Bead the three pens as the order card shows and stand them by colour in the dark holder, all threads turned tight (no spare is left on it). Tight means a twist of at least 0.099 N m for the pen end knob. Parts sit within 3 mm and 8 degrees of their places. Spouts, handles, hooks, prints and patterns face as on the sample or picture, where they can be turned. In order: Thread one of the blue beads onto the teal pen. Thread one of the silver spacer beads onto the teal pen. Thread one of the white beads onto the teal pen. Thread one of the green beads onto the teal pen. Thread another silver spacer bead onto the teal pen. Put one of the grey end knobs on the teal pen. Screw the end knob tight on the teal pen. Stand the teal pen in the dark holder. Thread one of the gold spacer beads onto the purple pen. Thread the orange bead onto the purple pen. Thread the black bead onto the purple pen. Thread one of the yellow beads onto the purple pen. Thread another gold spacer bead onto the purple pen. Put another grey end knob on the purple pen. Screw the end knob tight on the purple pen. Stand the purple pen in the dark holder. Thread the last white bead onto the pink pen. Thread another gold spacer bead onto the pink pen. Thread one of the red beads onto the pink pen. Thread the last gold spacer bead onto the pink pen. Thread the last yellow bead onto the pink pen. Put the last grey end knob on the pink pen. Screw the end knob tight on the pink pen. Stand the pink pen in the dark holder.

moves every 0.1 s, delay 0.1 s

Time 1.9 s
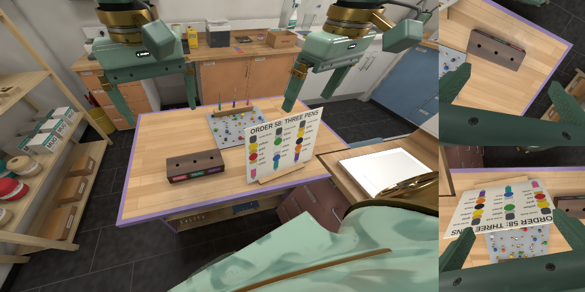C549 R553548324500600499409500458110e607481278 L474547314500600500410500457110e421493264 E475549

hold
E508500
E530500
E560500
E593501
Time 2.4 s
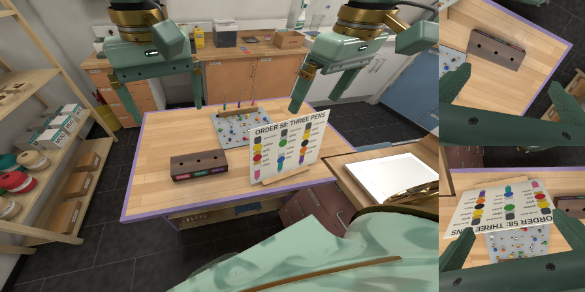C549 R558548321500600499407500464110e609481271 L479547315500600500407500463110e423493270 E479549

E621501
E641501
E649501
E646501
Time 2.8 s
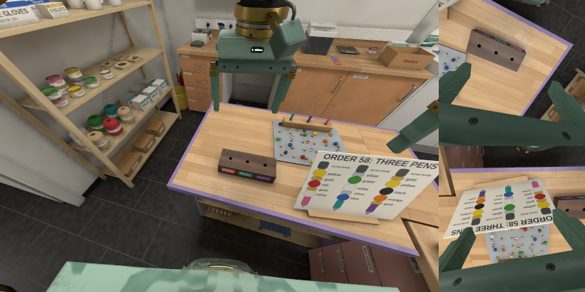C550 R595548282499600499401500514110e615481214 L523547316500600500401500514110e452493304 E508550

E631501
E605501
E572501
hold
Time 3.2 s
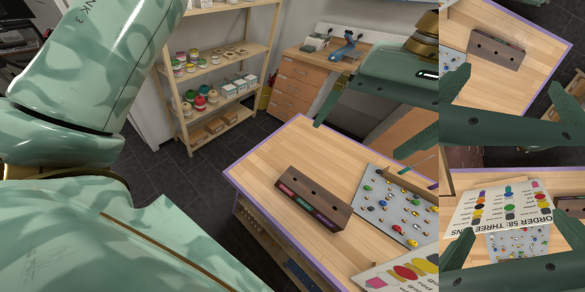C550 R607548226499600500423500564110e588480158 L564547293500600500423500564110e496493320 E540550

hold
hold
hold
hold
hold
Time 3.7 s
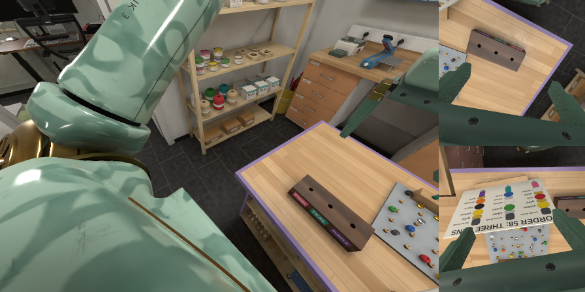C550 R606548217499600500429500571110e581480150 L569547287500600500429500570110e504493320 E545550

hold
B500502499
B501509496
R499499500 B501519492
B502530488
L497499502 B503540484
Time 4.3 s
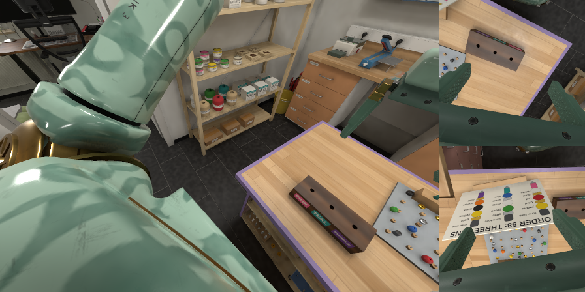C550 R606548217499600500429499571110e580481151 L569547287500600500429500570110e504493321 E545550

B503548480
B504554477
B504558475
B505560475
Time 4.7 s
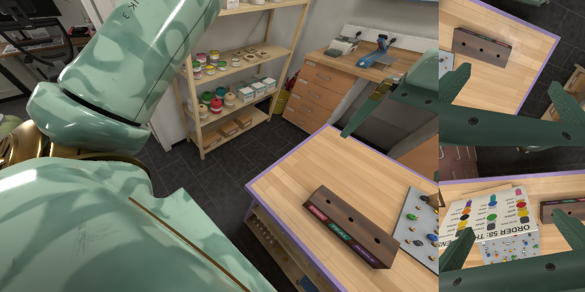C550 R606548217499600500429499571110e581480151 L569547287500600500429500570110e504493320 E545550

B505560475
B505558475
B504555476
B503550479
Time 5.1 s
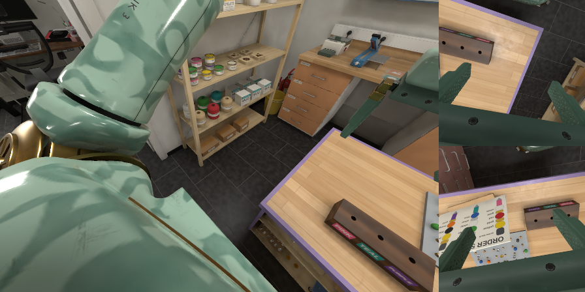C550 R606548217499600500429500571110e581480150 L569547287500600500429500570110e505493320 E545550

B503542483
B502534486
B501523490
B501512495
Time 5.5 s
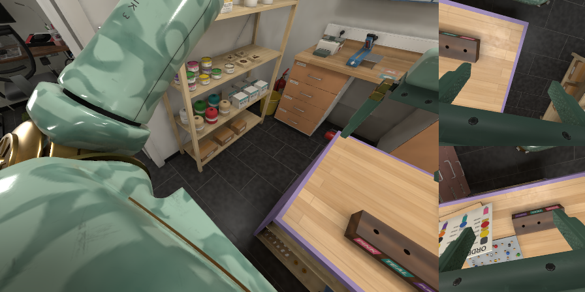C550 R606548217499600500429500571110e581480150 L569546287500600500429500570110e505493320 E545550

B500504497
B500503494
B500507488
B500512481
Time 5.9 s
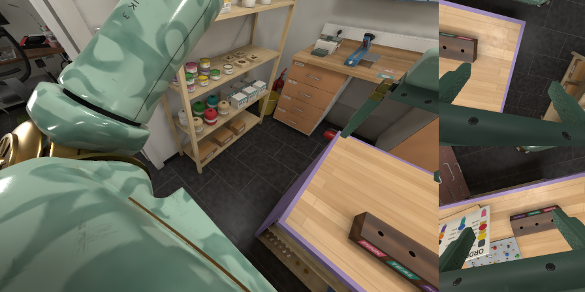C550 R606548217499600500429499571110e581480151 L569547287500600500429500570110e504493320 E545550

B500515474
B501518467
B501522461
B501526455
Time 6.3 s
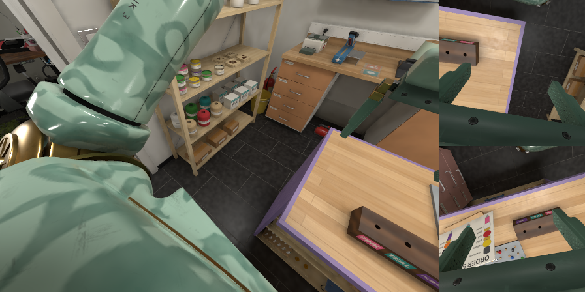C550 R606548217499600500429499571110e581480150 L569546287500600500429500570110e505493320 E545550

B501529449
R498499501 B502532444
B502535439
B502537435
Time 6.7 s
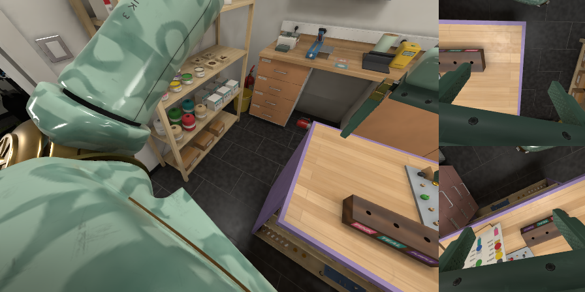C550 R606548217499600500429499571110e581480150 L569546287500600500429500570110e505493320 E545550

B503540430
B503542426
L499500501 B503543424
B503545421
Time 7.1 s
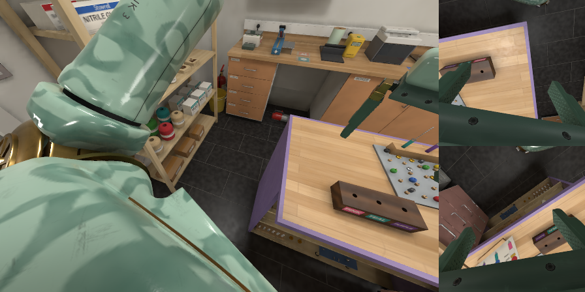C550 R606548217499600500429499571110e581480150 L569546287500600500429500570110e505493320 E545550

B503547419
B503548416
B504548416
B504548416
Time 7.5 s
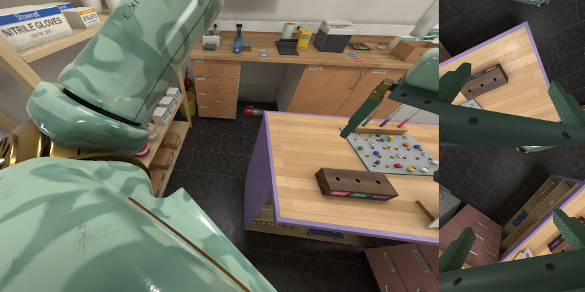C550 R606548217499600500429499571110e581481150 L569547287500600500429500570110e505493320 E545550

B504548416
B504547416
B504547416
B503547418
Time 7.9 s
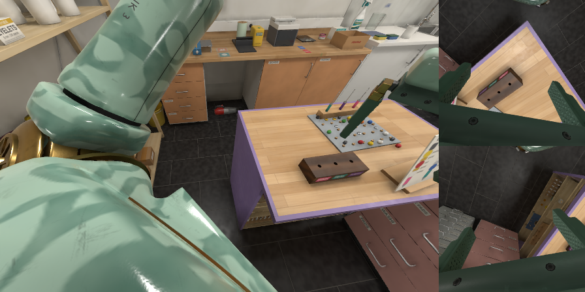C550 R606548217499600500429499571110e581480150 L569547287500600500429500570110e505493320 E545550

B503546420
B503544424
B503542426
B502539431
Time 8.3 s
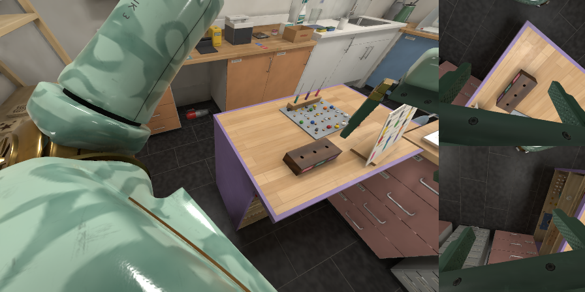C550 R606548217499600500429499571110e581480150 L569547287500600500429500570110e505493320 E545550

B502538434
B502535439
B502532443
B502529449
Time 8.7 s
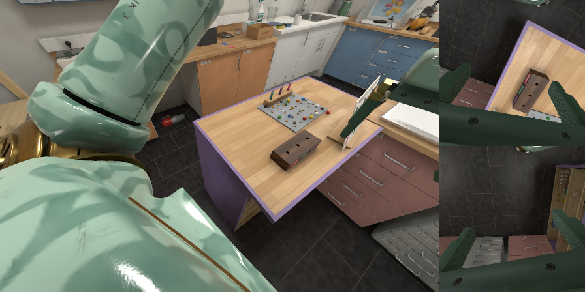C550 R606548217499600500429499571110e581480150 L569547287500600500429500570110e505493320 E545550

B501525456
B501522461
B500519467
B500516473
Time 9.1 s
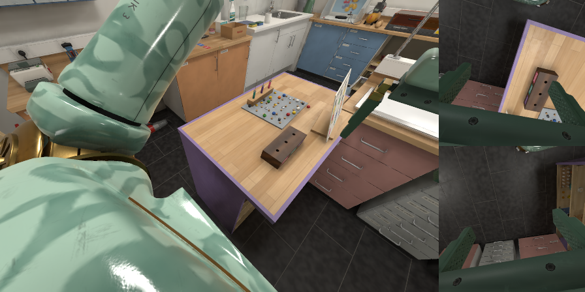C550 R606548217499600500429499571110e581480150 L569547287500600500429500570110e505493320 E545550

B500511481
B500507487
B500503493
B500503498
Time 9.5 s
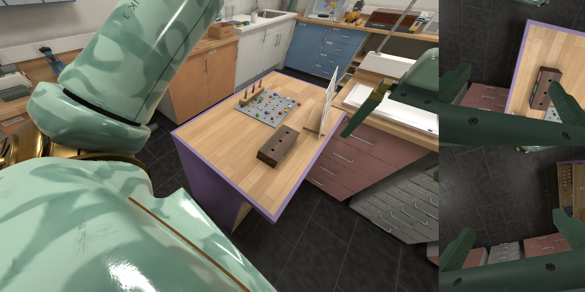C550 R606548217499600500429500571110e581480150 L569547287500600500429500570110e505493320 E545550

B500507501
B500513501
B500519500
B500526500
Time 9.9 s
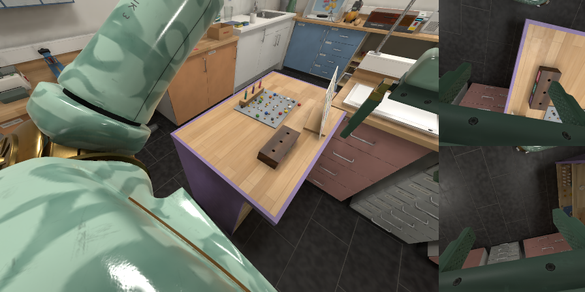C550 R606548217499600500429499571110e581480151 L569547287500600500429500570110e504493320 E545550

B500532500
B500537500
B500542501
B500547501
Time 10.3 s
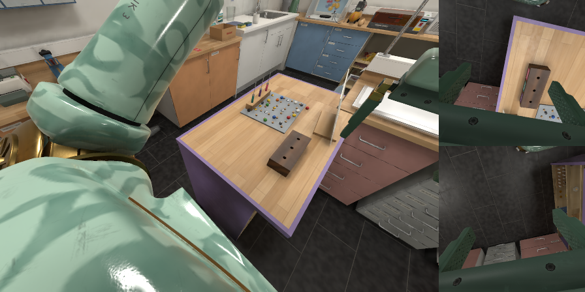C550 R606548217499600500429499571110e581480151 L569547287500600500429500570110e504493320 E545550

B500551500
B500555500
B500558501
B500561501
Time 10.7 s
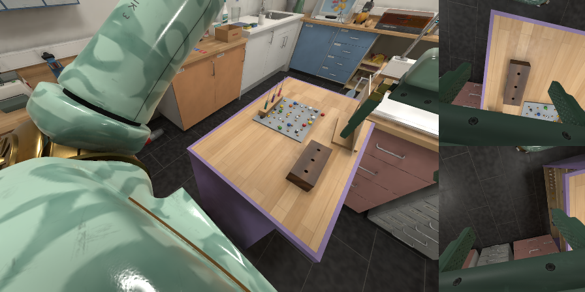C550 R606548217499600500429499571110e581480151 L569547287500600500429500570110e504493320 E545550

B500564501
B500564501
B500565500
B500566500
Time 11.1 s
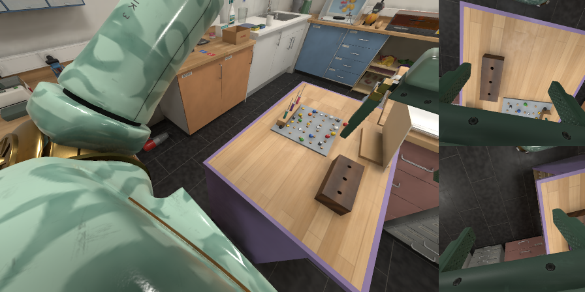C550 R606548217499600500429500571110e581480150 L569547287500600500429500570110e505493320 E545550

B500564501
B500564501
B500563501
B500561500
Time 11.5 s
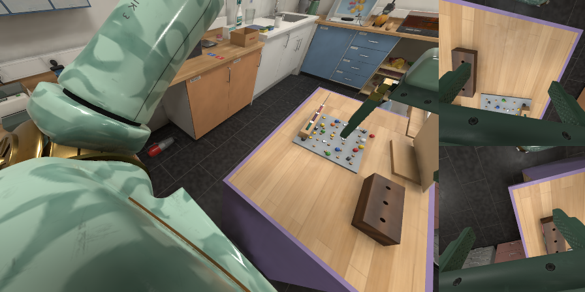C550 R606548217499600500429500571110e581480150 L569547287500600500429500570110e505493320 E545550

B500557500
B500554501
B500551501
B500546500
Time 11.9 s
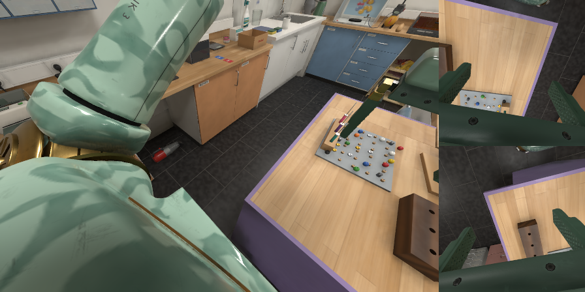C550 R606548217499600500429500571110e581480150 L569547287500600500429500570110e504493320 E545550

B500542500
B500536501
B500530501
B500525500
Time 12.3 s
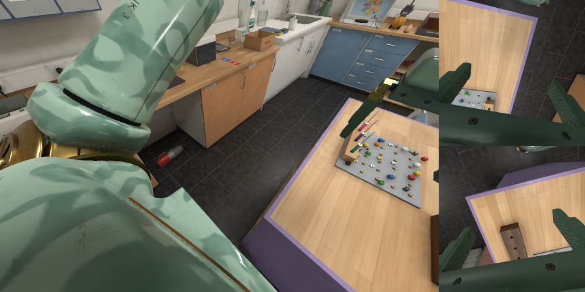C550 R606548217499600500429500571110e581480150 L569547287500600500429500570110e505493320 E545550

B500519500
B500513500
B500506500
hold
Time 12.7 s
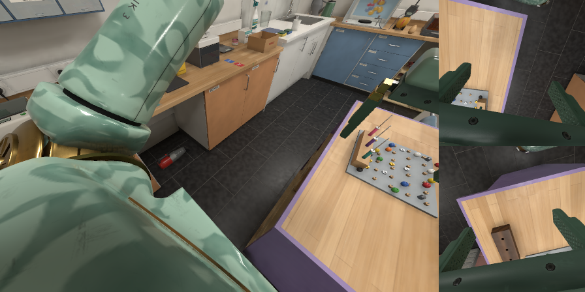C550 R606548217499600500429500571110e581480150 L569547287500600500429500570110e505493320 E545550

hold
hold
hold
hold
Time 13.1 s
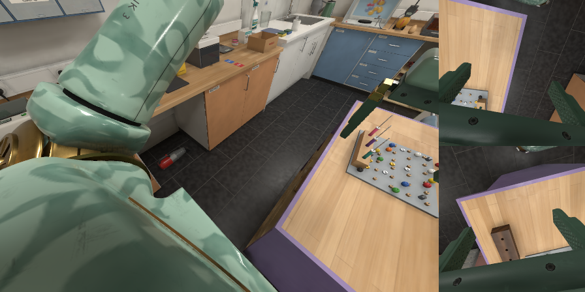C550 R606548217499600500429499571110e581480151 L569547287500600500429500570110e504493320 E545550

hold
hold
B500501498
B500504493
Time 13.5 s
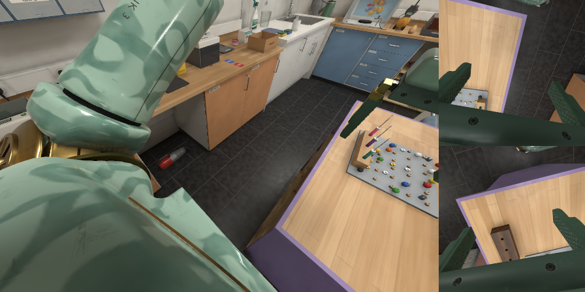C550 R606548217499600500429499571110e581480150 L569547287500600500429500570110e504493320 E545550

B500508487
B500512480
B501515473
B501519466
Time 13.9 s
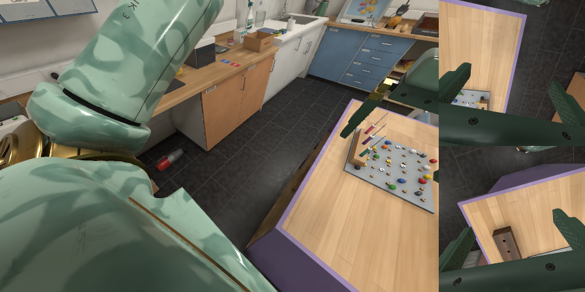C550 R606548217499600500429499571110e581480150 L569547287500600500429500570110e504493320 E545550

B501523460
B502526454
B502529448
B502532443
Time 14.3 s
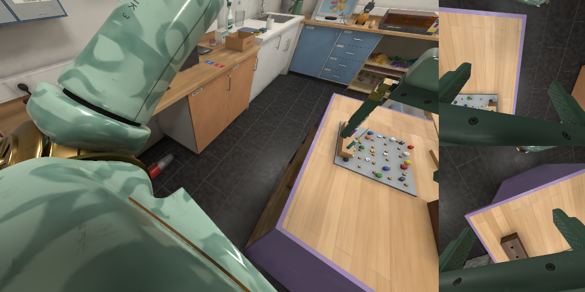C550 R606548217499600500429499571110e581480151 L569547287500600500429500570110e505493320 E545550

B503536438
B503538434
B503540429
B504542426
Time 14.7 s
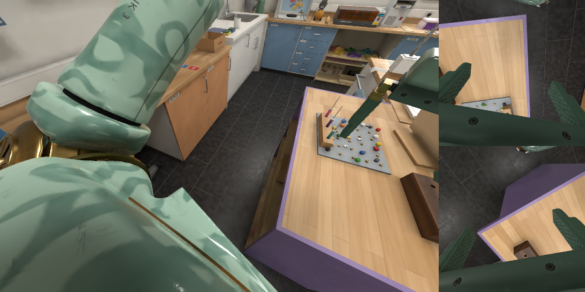C550 R606548217499600500429499571110e581480150 L569547287500600500429500570110e504493320 E545550

B504544422
B504545421
B504546419
B505547418
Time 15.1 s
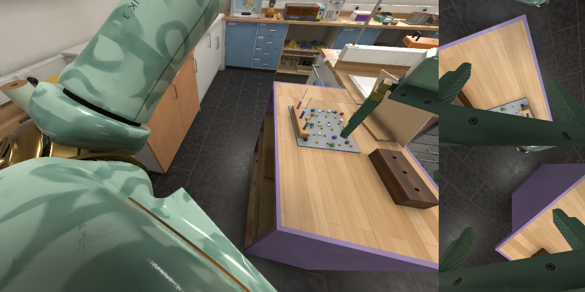C550 R606548217499600500429499571110e581480150 L569547287500600500429500570110e505493320 E545550

B505548416
B505548415
B504548416
B504548416
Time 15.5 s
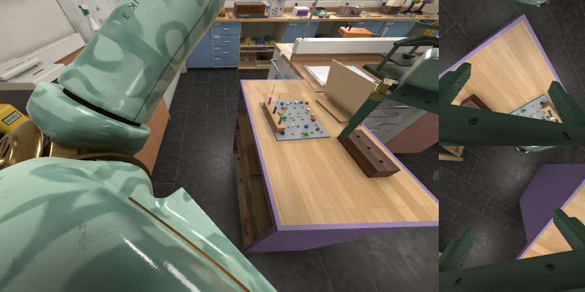C550 R606548217499600500429499571110e581480150 L569547287500600500429500570110e505493320 E545550

B504547417
B505545420
B504544422
B504543425
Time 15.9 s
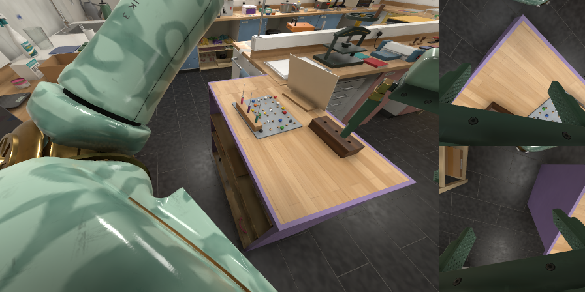C550 R606548217499600500429499571110e581480150 L569547287500600500429500570110e505493320 E545550

B503541429
B503539432
B503536437
B503533442
